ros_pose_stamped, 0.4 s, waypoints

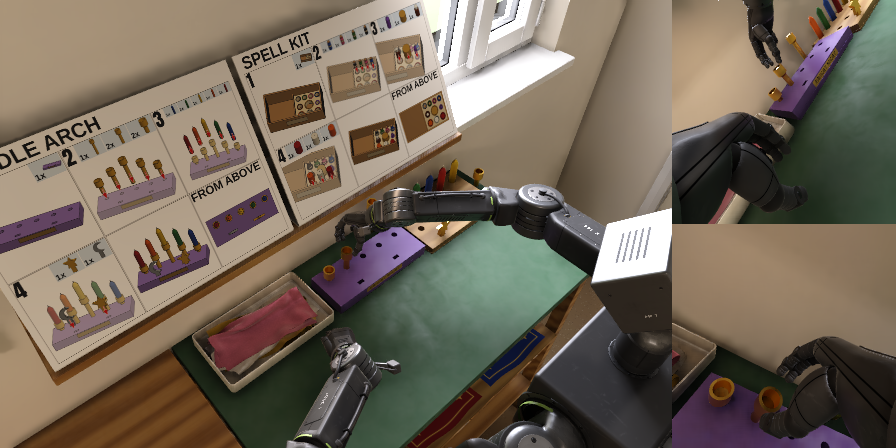R 666 3 112, 3 27 -96, 100 -9 1, 43, tips 12 12 105, 20 67 106, 5 67 106, -8 34 55, -18 33 50. L 467 187 69, 15 -8 -99, -88 45 -17, 38, tips 13 -14 105, 18 -64 105, 3 -64 105, -10 -65 102, -23 -67 92. Base. Camera 19 597 1091, 53 -45 -72, -65 -76 0
right_pose: {position: {x: 0.6664, y: 0.0028, z: 0.1122}, orientation: {x: -0.732, y: -0.668, z: -0.102, w: 0.088}}
right_gripper: {position: 0.0432}
right_thumb: {thumb_x: 0.0120, thumb_y: 0.0116, thumb_z: 0.1046}
right_index: {index_x: 0.0198, index_y: 0.0673, index_z: 0.1056}
right_middle: {middle_x: 0.0053, middle_y: 0.0675, middle_z: 0.1056}
right_ring: {ring_x: -0.0081, ring_y: 0.0342, ring_z: 0.0553}
right_little: {little_x: -0.0180, little_y: 0.0325, little_z: 0.0501}
left_pose: {position: {x: 0.4672, y: 0.1874, z: 0.0688}, orientation: {x: -0.518, y: 0.851, z: -0.072, w: 0.045}}
left_gripper: {position: 0.0375}
left_thumb: {thumb_x: 0.0127, thumb_y: -0.0142, thumb_z: 0.1046}
left_index: {index_x: 0.0179, index_y: -0.0643, index_z: 0.1051}
left_middle: {middle_x: 0.0034, middle_y: -0.0644, middle_z: 0.1053}
left_ring: {ring_x: -0.0105, ring_y: -0.0646, ring_z: 0.1018}
left_little: {little_x: -0.0226, little_y: -0.0670, little_z: 0.0921}
base: {forward: 0.0000, left: 0.0000, turn_left: 0.000}

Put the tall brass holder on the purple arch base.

right_pose: {position: {x: 0.6684, y: -0.0545, z: 0.1285}, orientation: {x: -0.843, y: -0.491, z: -0.193, w: 0.108}}
right_gripper: {position: 0.0435}
right_thumb: {thumb_x: 0.0122, thumb_y: 0.0122, thumb_z: 0.1046}
right_index: {index_x: 0.0198, index_y: 0.0667, index_z: 0.1056}
right_middle: {middle_x: 0.0053, middle_y: 0.0676, middle_z: 0.1056}
right_little: {little_x: -0.0179, little_y: 0.0325, little_z: 0.0502}
left_pose: {position: {x: 0.4671, y: 0.1870, z: 0.0688}, orientation: {x: -0.518, y: 0.851, z: -0.072, w: 0.045}}
left_gripper: {position: 0.0377}
left_thumb: {thumb_x: 0.0126, thumb_y: -0.0141, thumb_z: 0.1046}
left_index: {index_x: 0.0179, index_y: -0.0644, index_z: 0.1051}
left_middle: {middle_x: 0.0034, middle_y: -0.0645, middle_z: 0.1053}
left_ring: {ring_x: -0.0104, ring_y: -0.0639, ring_z: 0.1018}
left_little: {little_x: -0.0227, little_y: -0.0672, little_z: 0.0921}
base: {forward: 0.0000, left: -0.0001, turn_left: 0.000}
